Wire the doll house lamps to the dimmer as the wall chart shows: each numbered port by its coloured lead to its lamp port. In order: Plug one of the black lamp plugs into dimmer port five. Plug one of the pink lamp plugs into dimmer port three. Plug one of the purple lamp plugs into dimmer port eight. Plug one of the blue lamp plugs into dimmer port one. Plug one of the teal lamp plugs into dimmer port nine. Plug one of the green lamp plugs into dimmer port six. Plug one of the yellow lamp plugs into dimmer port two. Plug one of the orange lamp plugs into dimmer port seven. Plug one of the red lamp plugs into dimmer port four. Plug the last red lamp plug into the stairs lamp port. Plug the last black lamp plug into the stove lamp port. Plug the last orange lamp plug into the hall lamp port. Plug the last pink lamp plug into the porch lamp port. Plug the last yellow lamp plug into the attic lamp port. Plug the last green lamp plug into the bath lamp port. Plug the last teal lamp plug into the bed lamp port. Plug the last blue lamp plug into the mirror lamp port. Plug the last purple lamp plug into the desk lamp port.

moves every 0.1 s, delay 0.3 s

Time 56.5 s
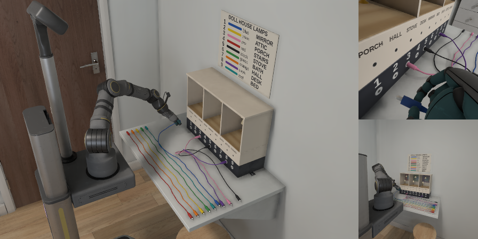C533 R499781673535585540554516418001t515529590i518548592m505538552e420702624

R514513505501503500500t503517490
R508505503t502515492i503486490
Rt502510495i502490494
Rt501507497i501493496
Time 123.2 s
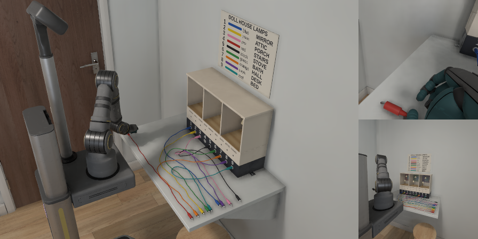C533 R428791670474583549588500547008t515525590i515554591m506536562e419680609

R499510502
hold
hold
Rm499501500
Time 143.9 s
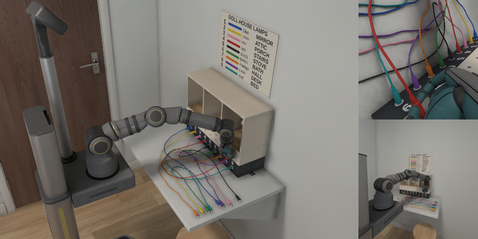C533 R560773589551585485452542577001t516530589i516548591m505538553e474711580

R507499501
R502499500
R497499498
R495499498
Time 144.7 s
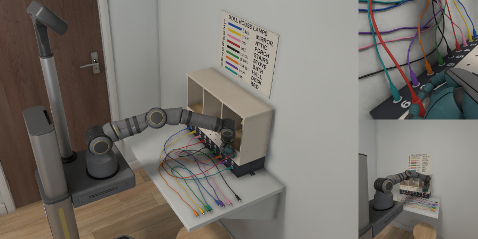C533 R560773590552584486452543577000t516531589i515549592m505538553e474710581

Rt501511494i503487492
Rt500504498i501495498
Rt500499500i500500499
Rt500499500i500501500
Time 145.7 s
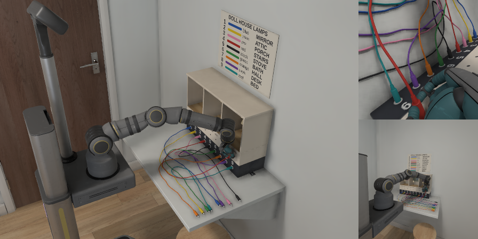C533 R560773590551584485452543577005t516528589i515552592m505538553e473709581

Rt499499501m500500506
Rm500500505
Rm500500504
Rm500499504
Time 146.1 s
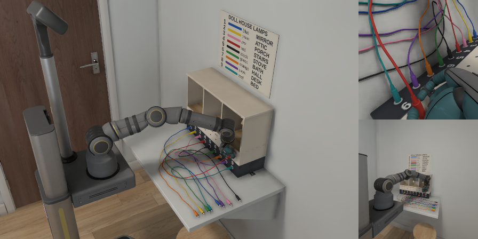C533 R560773590552584485452543577008t516525589i515555592m505537556e473709581

hold
hold
R495488495501502500500
R488477489502505499500
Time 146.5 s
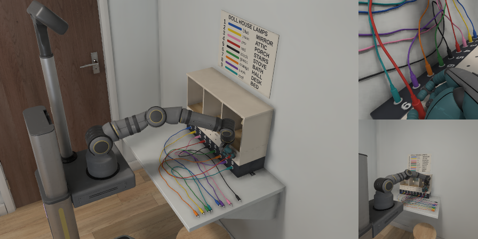C533 R560773590552584485452543577009t515524590i515554592m505537561e473709581

R482473482503511497500
R479477476504517496500
R480484473504521495500
R483490473505523495500
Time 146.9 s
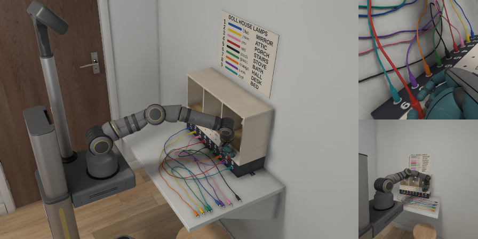C533 R558768587552584485456542579008t515524590i515555592m505536562e470701583

R489495476505523495500
R494498478505523495500
R499501480505522495500
R503504481505522495500
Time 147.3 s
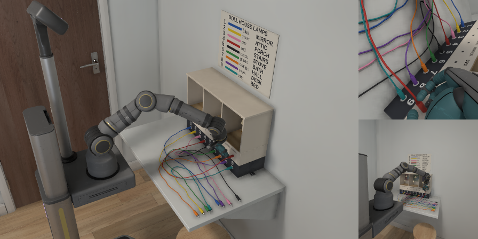C533 R551763577552582475483538591008t515524590i515555592m505536562e461689584

R506507483505522495500
R508509484505523494500
R510509484505523494500
R510509484505523494500
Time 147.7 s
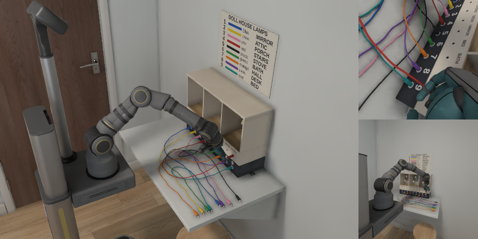C533 R551763571550580467507534594008t515524590i515555592m505536562e459686584

R510510484505522494500
R510510485505522494500
R511510485505522494500
R511509485505523494500
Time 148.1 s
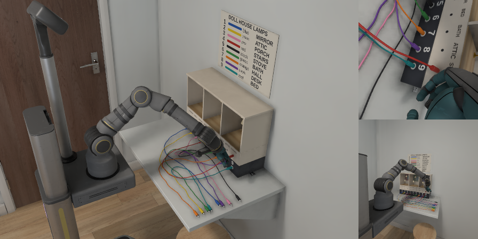C533 R554766565545579459535526590008t515524590i515555592m505536562e460687584

R511510484505523494500
R511512484505522494500
R511515483505522494500
R511518482505522494500
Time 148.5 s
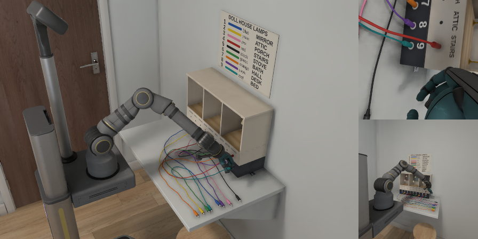C533 R558771559537579452563516576008t515524590i515555592m505536562e462689584

R512523481505523494500
R512528480504522495500
R512532480504520495500
R510531483503516496500
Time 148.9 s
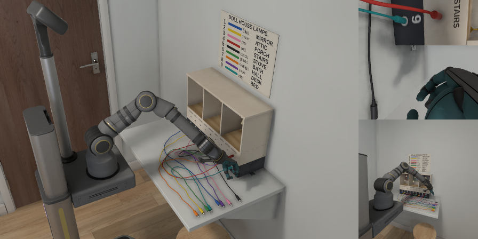C533 R561776553530580448580508560008t515524590i515555592m505536562e466694584

R507521489502510497500
R504510495501505498500
hold
hold
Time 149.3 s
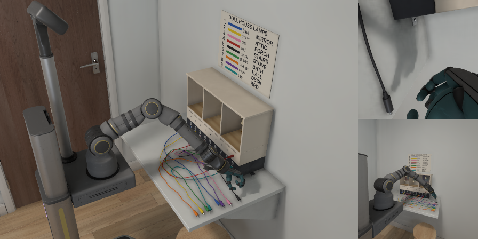C533 R564787547522581446592502540008t515524590i515555592m505536562e471704584

hold
R499510502
R498521504
R498526504
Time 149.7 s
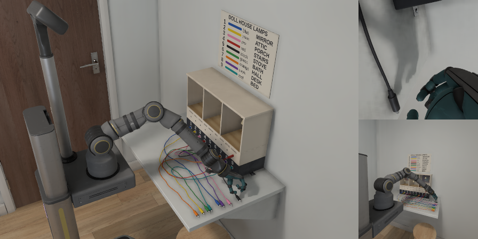C533 R565788546522581446593500537008t515524590i515555592m505536562e471705584

R499523503
R500515501
hold
R500502500
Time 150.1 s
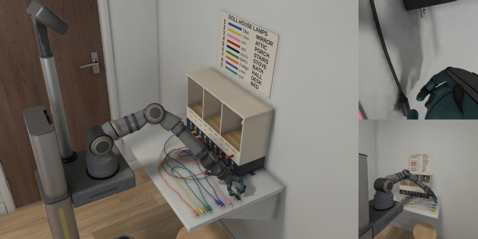C533 R564795547522581446593500537008t515524590i515555592m505536562e472712588

hold
hold
Rt500502500i500498500
Rt500505500i500495500
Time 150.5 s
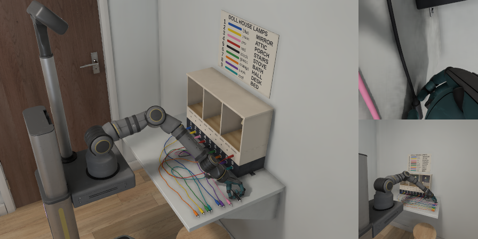C533 R564797547522581446593500537008t514524590i515554591m505536562e472714589

hold
hold
Ri500495500
Rt500499499i500497499
Rt501505496i502492495m500500498
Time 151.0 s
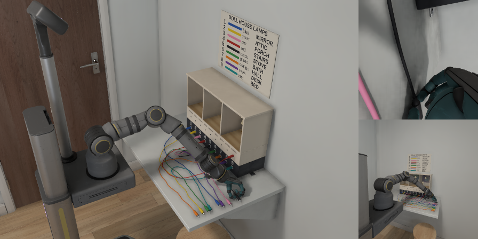C533 R564797547522581446593500537003t514528590i515551591m505536562e472714589

Rt502512493i503487492m500500497
R499499500t502515492i503486492
R498488502500498501500t502516492i503485492m500500497
R496474506500495501500m500500497e493477501
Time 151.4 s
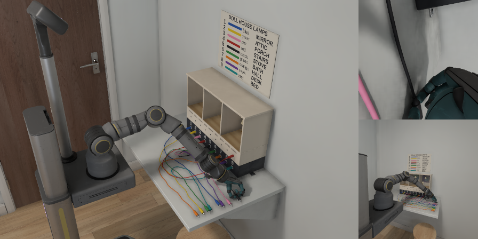C533 R564797547522581446593500537002t515528589i515549590m505536560e472714589

R490462514501489502500t501513494i502488494
R484457524501483503500t501508496i501492496m500500497
R479460531501479503500t501509495i501491495
R476466536501478504500t502510495i500490494m500500498
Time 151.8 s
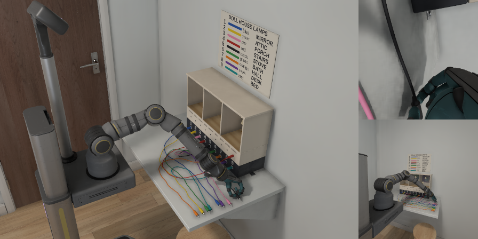C533 R563790550524581447590501543001t515529590i516549592m505537557e470707589

R474474541500478504500t503512493i502488492m500500498
R472480545499477505500t503514492i502487491e476472507
R471485547499477505500t503515491i502486490m500501498e476476508
R470488548499477505500t503516491i502485490e477479507
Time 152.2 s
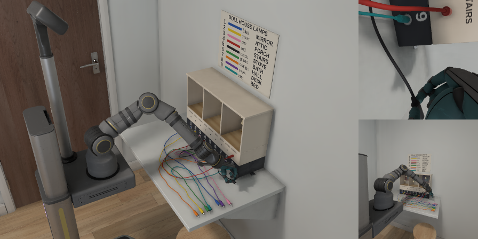C533 R557779560533583454579503562001t514529590i516548592m505537555e462693591

R469490548499477504500
R469491549499477504500
R469491549499477504500t502517490i503483489
R470490549499477505500
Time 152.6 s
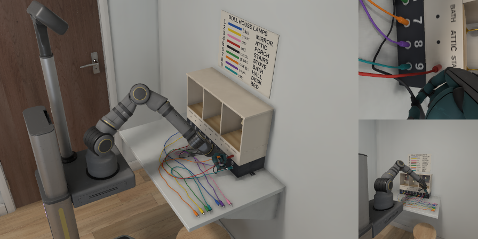C533 R546773579541584464556508583001t515529590i516548591m505538553e453685593

R470490548498477505500
R470490548498478505500
R470490548498478504500
R471490549499478504500e484494505
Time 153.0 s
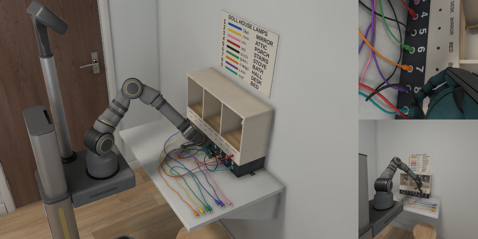C533 R537770594545585473534511593001t515529590i516548592m505538553e446680594

R471490548499477504500t502516491i503485490e485496506
R471490548499477505500t501511494i502489493
R471490548499477505500t501509496i502491495
R472491548499478504500t501508496i502492495
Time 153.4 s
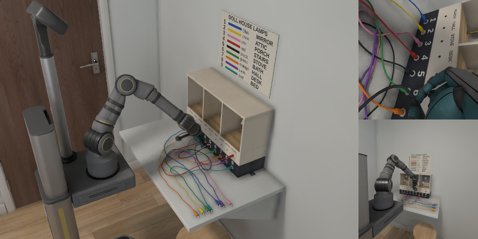C533 R526767612547587484507515599001t515529590i516548592m505538553e440677595

R477495550499478504500
R485501551498479503500
R497511548498482503500
R506518543499486502500t501509496i500491495
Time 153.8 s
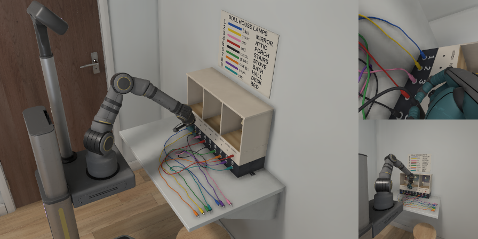C533 R515763632545589497476516596001t515529590i517548592m505538553e437677598

R512522537499489502500t502511495i501489494
R515521530500492501500t502512494i502488493
R514515521500495500500t502514492i503486491
R512509513t502516491i503485490
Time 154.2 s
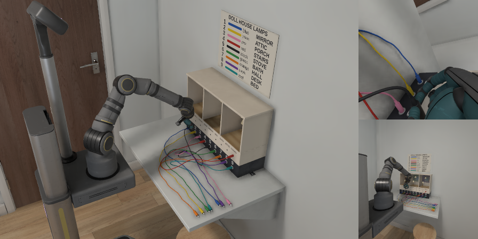C533 R515767647543590502459517589001t514529590i515548592m505538553e442686605

Rt503517490i504484488
hold
Rt502513493i502487491
Rt502509496i502491495
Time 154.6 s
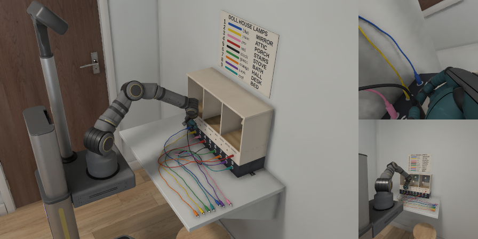C533 R519773654542591504453517587001t514529590i516548592m505538553e447693608

Rt501508497i501492496
hold
Rt501508496i501492495
hold
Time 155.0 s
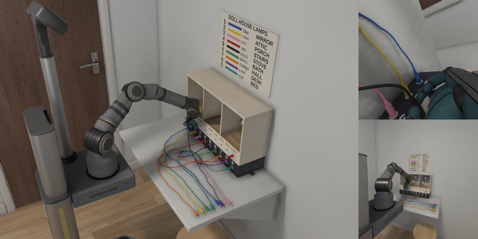C533 R520773654542591504453517587001t515529590i516548592m505538553e447693608

hold
R502499500499496502500
R504499501497493504500
R505500501497493504500
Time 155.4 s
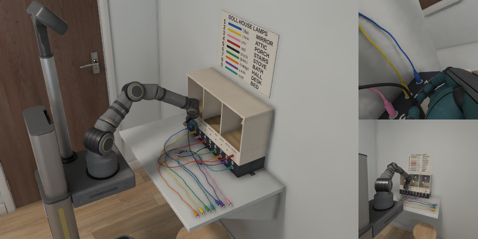C533 R520773654542591504453517587001t515529590i515548592m505538553e447693608

R506500502498495504500
R506500502499497502500
R506499503
R505499502
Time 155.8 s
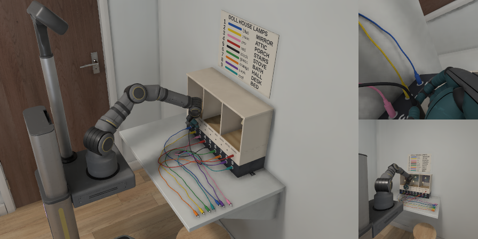C533 R521773655538592505447518583001t515529590i515548592m505538553e451697608

Rt501510495i502490494
Rt500512494i502489493
Rt501513493i503487492
Rt501515492i503486491
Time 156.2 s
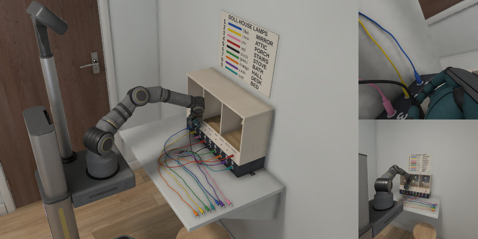C533 R522773656537593505445518582001t516529590i515548592m505538553e452700608

Rt501517491i501485490
R502500501t501517490i503484489
R505500502
R507500503
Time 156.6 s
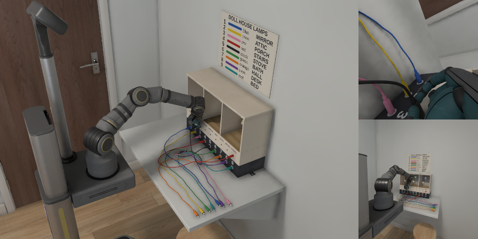C533 R522773656537593505445518582001t516529590i515548592m505538553e452700608

R509499504
R510499505
R511499505
R510500503
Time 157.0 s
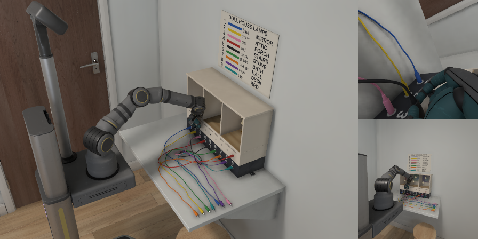C533 R523773656537593505445518582001t517529590i516548592m505538553e453701608

R509500501
R507500500
R502500498
R498500497
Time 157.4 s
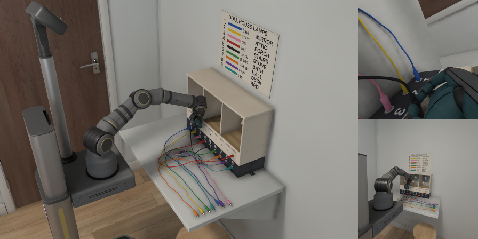C533 R524773657537593505445518582000t518530590i516548591m505538553e455703608

R497500497
hold
Rt501513493i503486492
Rt500509496i501490495
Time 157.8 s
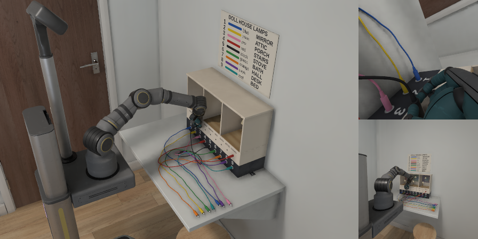C533 R524773657537593505445518582000t517530590i516548592m505538553e454701608

Rt500507497i501492496
Rt500505498i501495497
Rt500501499i500499499
Rt500500499i500501500
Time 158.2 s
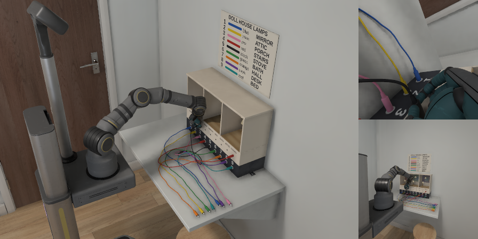C533 R524773656537593505445518582001t516529590i515548592m505538553e453701608

Rt500499500
Rt500498500i500501500
Rt501497500i500502499
Rt500495500i500506499m500499503
Rt499495500i499505499m500499506
Rt499498501m500498506
Ri500501500m500500505
